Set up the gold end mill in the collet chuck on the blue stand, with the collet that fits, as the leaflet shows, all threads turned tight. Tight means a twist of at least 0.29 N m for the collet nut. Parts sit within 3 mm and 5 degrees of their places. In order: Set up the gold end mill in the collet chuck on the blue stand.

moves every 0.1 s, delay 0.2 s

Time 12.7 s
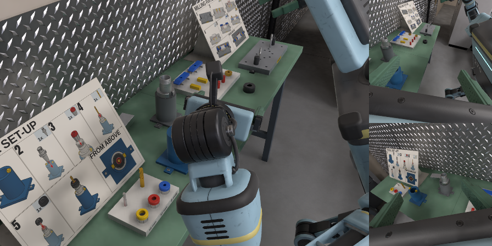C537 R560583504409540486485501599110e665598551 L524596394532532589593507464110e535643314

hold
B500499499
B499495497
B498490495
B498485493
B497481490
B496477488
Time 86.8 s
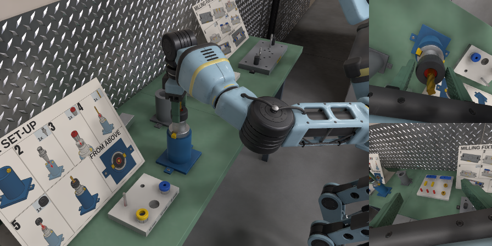C537 R614583570409540506507501600110e726598594 L497645453500600500482500402057e544610394

L500500500500447501500
L500500500500447501500
L500500500501447500500
L500500500501447500500e500496499
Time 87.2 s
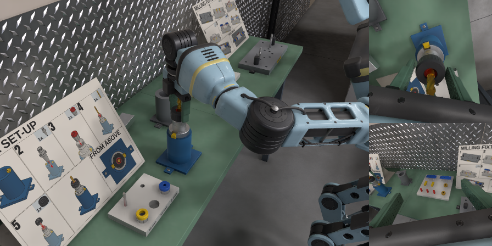C537 R613583570409540506507501600110e726598594 L497645453500600500558500418057e544610394

L500500500500447500500
L500499500500447500500
L500500500500447500500
L500500500500447500500
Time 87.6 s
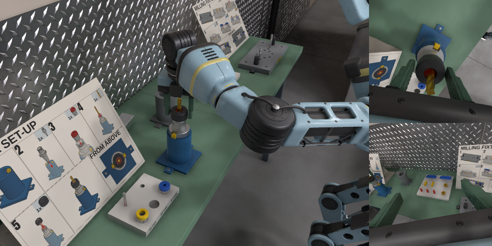C537 R614583570409540506507502600110e726598594 L497645453500600500599500484057e544609394

L500500500500447500500
L500500500500447500500
L500500500500447500500
L500500500500447500500
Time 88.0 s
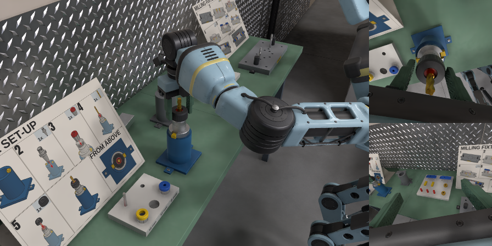C537 R614583570409540506507501600110e726598594 L497645453500600500580500560057e544610394

L500500500500447500500e501496498
L500500500500447501500
L500500500500447501500
L500500500500447500500
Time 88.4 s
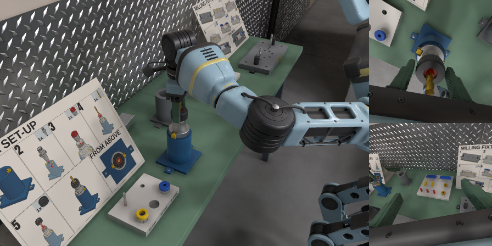C537 R613583570409540506507502600110e726598594 L497645453500600500513500599057e544609394

L500500500500448500500
L500500500500447500500
L500500500501447500500
L500500500501447500500
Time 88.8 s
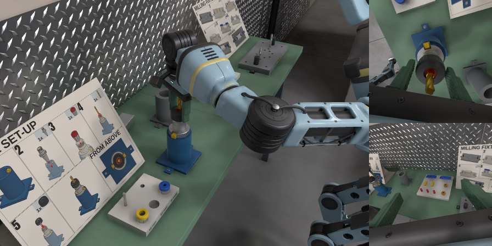C537 R613583570409540506507502600110e726598594 L497645453500600500439500579057e544609394

L500500500500447500500
L500500500500450500500
L500500500500464500500
L500500500500479500460e500496500
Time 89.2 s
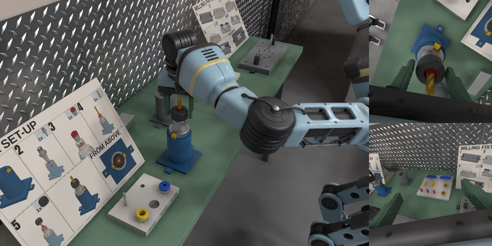C537 R614583570409540506507501600110e726598594 L497645453500600500401500511057e544610394

L500500500500490500460
L500500500500496500460
L501500500500498500490
L501500500500499500490
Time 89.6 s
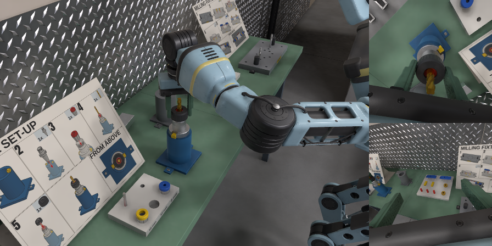C537 R614583570409540506507501600110e726598594 L497645453500600500402500482049e544609394

L501500500500500500490
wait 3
L501500500500524500500
L501500500500547500500
L501500500500555500500
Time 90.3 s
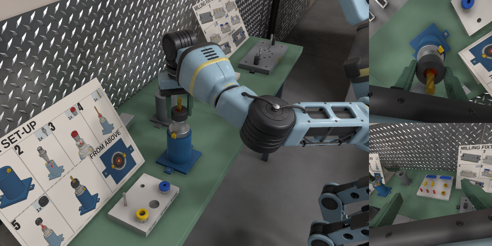C537 R613583570409540506507502600110e726598594 L497645453500600500402500481049e544609394

L501500500500555500500
L500500500499556500500
L500500500499556500500
L500500500500555500500
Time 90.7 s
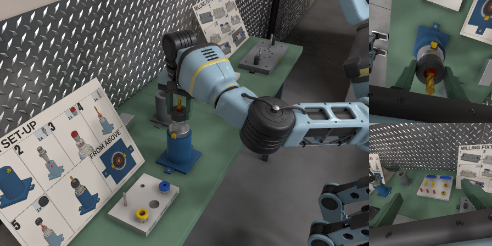C537 R613583570409540506507502600110e726598594 L497645453500600500415500552049e544610394

L501500500500555499500
L501500500499555500500e500497500
L500500500499555500500
L500500500499555500500
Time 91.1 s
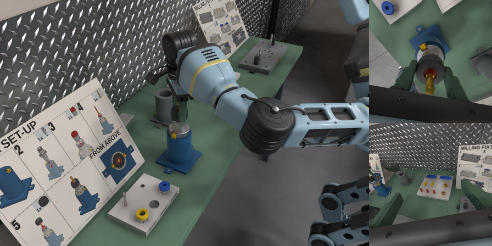C537 R613583570409540506507501600110e726598594 L497645453500600500482500598049e544610394

L500500500499555500500
L500500500499555500500
L500500500499555500500
L500500500499555500500
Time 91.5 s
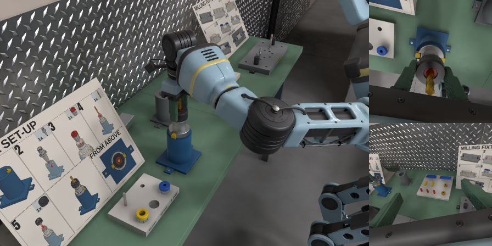C537 R613583570409540506507501600110e726598594 L497645453500600501560500580049e544610394

L500500500500555501500
L500500500500555501500e500496499
L500500500500555501500
L500500500500555500500
